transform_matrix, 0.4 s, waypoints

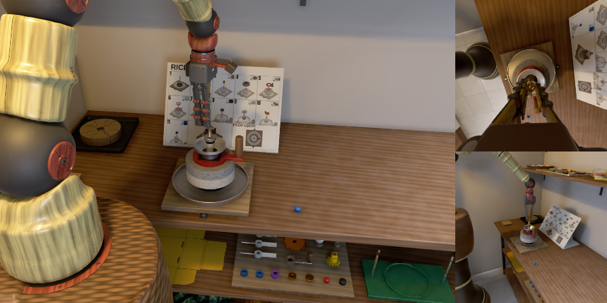R 598 -282 249, 0 0 -100, 92 -40 0, 18. Base. Camera -502 -225 840, 84 -9 -54, -11 -99 1
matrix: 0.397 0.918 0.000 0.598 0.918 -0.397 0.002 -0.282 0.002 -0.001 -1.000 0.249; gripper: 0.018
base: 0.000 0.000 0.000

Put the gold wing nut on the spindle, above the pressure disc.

matrix: 0.388 0.922 -0.004 0.593 0.922 -0.388 -0.002 -0.292 -0.003 -0.003 -1.000 0.247; gripper: 0.001
base: 0.001 0.000 0.000
